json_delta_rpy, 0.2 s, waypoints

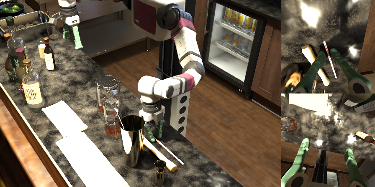R 517 54 239, 0 0 -100, 0 -100 0, 100. L 439 516 16, 0 18 -98, -100 -2 0, 15. Camera 1031 1239 904, -47 -65 -59, -81 59 0

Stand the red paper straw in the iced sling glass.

{"right": {"position": {"x": -3.5, "y": -2.1, "z": 1.0}, "rotation": {"roll": 0.1, "pitch": -0.1, "yaw": 0.0}}, "left": {"position": {"x": 2.9, "y": 0.7, "z": -9.1}, "rotation": {"roll": -0.1, "pitch": -0.1, "yaw": 0.0}, "grip": 0.00}}
